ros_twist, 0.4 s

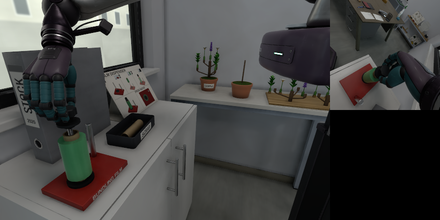R 573 147 201, 0 -1 -100, -27 96 -1, 34, tips 15 24 124, 21 73 126, 4 72 125, -13 65 122, -28 68 110. Base. Camera 293 467 344, 19 -91 -36, -98 -19 -1

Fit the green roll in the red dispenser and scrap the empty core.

twist: {linear: {x: 0.001, y: -0.001, z: -0.006}, angular: {x: 0.00, y: 0.00, z: 0.42}}
gripper: {position: 0.019}
thumb: {thumb_x: 0.000, thumb_y: 0.000, thumb_z: 0.000}
index: {index_x: 0.000, index_y: 0.000, index_z: 0.000}
middle: {middle_x: 0.000, middle_y: 0.000, middle_z: 0.000}
ring: {ring_x: 0.000, ring_y: 0.000, ring_z: 0.000}
little: {little_x: 0.000, little_y: 0.000, little_z: 0.000}
cmd_vel: {linear: {x: 0.000, y: 0.000}, angular: {z: 0.000}}
